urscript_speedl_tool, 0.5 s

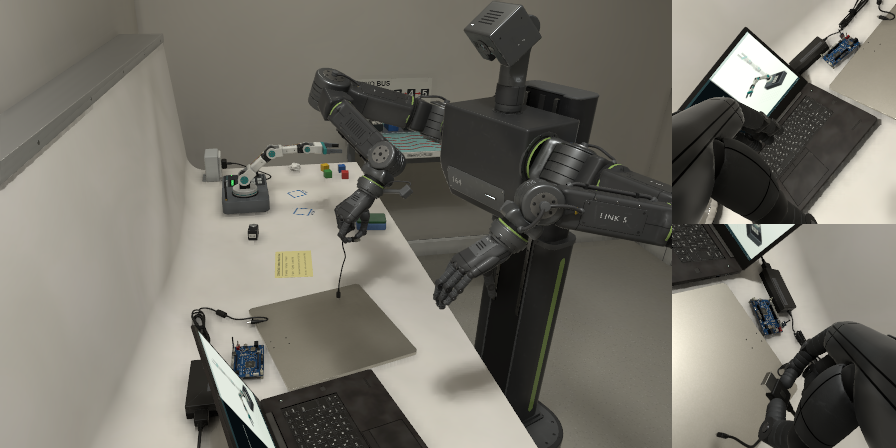R 40 576 1094, -6 100 7, -78 0 -63, 5, tips 16 26 91, 16 50 92, 6 37 53, -9 36 47, -18 35 43. L 228 518 787, -1 100 0, 98 0 17, 81, tips 13 10 103, 18 -89 104, 3 -90 105, -11 -90 102, -24 -88 86. Base. Camera 1525, 0 44 90, 100 -1 0

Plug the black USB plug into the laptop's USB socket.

speedl(in_tool([-0.003, -0.002, 0.000, 0.00, 0.00, 0.00]), a=5) # right
rq_move(255) # right
set_thumb([0.000, 0.000, 0.000]) # right
set_index([0.000, 0.000, 0.000]) # right
set_middle([0.000, 0.000, 0.000]) # right
set_ring([0.000, 0.000, 0.000]) # right
set_little([0.000, 0.000, 0.000]) # right
speedl(in_tool([0.004, 0.000, -0.002, 0.00, 0.00, 0.00]), a=5) # left
rq_move(0) # left
set_thumb([0.000, 0.000, 0.000]) # left
set_index([0.000, 0.000, 0.000]) # left
set_middle([0.000, 0.000, 0.000]) # left
set_ring([0.000, 0.000, 0.000]) # left
set_little([0.000, 0.000, 0.000]) # left
set_base([0.007, 0.011, -0.017])
